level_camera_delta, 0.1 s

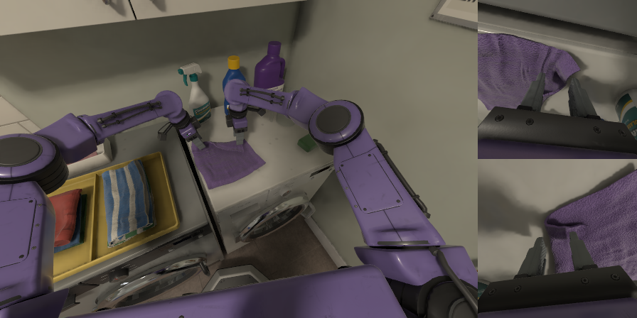R -2 519 519, 0 100 0, 24 0 -97, 41. L -163 517 492, 28 95 13, -43 0 90, 41. Base. Head -8 52. Camera 565, 0 79 61, 100 0 0

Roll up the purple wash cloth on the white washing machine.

R512475491500492500503 L505473478496501509503 B500500500 E501500
